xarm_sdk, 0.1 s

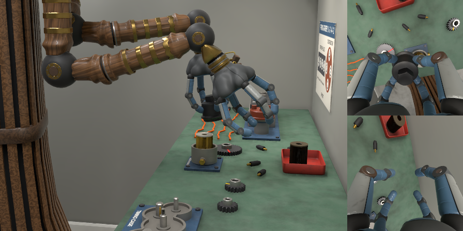R 614 -411 207, 57 -18 -80, 11 -95 29, 79, tips 0 -49 179, 50 0 178, 0 49 179, -50 0 179. L 550 -110 193, 16 -6 -98, 17 -98 9, 63, tips 0 41 178, 42 0 178, 0 -42 178, -41 1 178. Base. Camera 174 -1655 500, 15 97 -21, 99 -16 0
right.set_servo_cartesian([613.5, -411.1, 207.3, 160.0, -31.6, 17.1])
right.set_gripper_position(344)
right.move_thumb(0.0, -49.4, 178.7)
right.move_index(50.1, -0.5, 178.4)
right.move_middle(0.3, 49.2, 178.6)
right.move_ring(-49.5, -0.1, 178.9)
left.set_servo_cartesian([549.7, -109.7, 193.3, 174.6, -8.6, 10.8])
left.set_gripper_position(276)
left.move_thumb(0.0, 41.5, 177.8)
left.move_index(41.6, 0.2, 178.2)
left.move_middle(-0.4, -41.5, 177.9)
left.move_ring(-41.4, 0.8, 178.5)
base.move(0.0, 0.0, 0.0)

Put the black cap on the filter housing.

right.set_servo_cartesian([630.5, -450.1, 213.2, 158.9, -33.8, 13.8])
right.set_gripper_position(343)
right.move_thumb(0.0, -49.3, 178.9)
right.move_index(50.2, -0.5, 178.4)
right.move_middle(0.3, 49.1, 178.5)
right.move_ring(-49.6, -0.1, 178.8)
left.set_servo_cartesian([525.7, -145.2, 187.1, 178.3, -2.9, 9.5])
left.set_gripper_position(213)
left.move_thumb(1.0, 20.5, 168.0)
left.move_index(10.7, 1.7, 164.2)
left.move_middle(0.2, -13.5, 164.9)
left.move_ring(-11.3, 2.3, 164.5)
